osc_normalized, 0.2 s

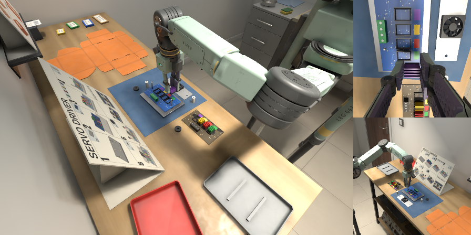R 568 -333 96, -1 1 -100, -100 -7 1, 24. Base. Camera 870 101 564, -38 -50 -78, -80 60 1

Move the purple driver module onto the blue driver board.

[0.062, -0.257, -0.006, 0.000, 0.000, 0.000, 0.70, 0.000, 0.000, 0.000]
